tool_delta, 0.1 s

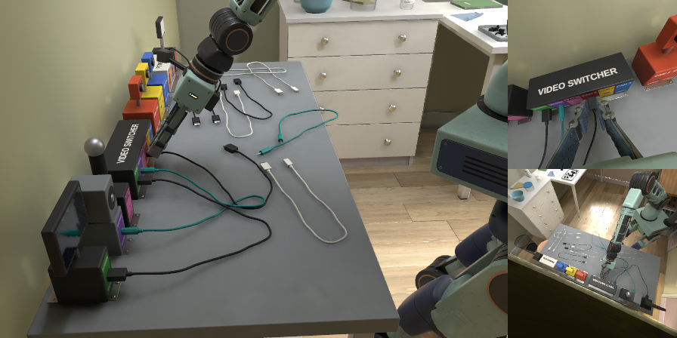R -209 462 874, -58 82 -2, -3 1 100, 18. Base. Camera 1313, -1 51 86, 100 2 0

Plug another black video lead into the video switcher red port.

R499499498500500500482 B500500500
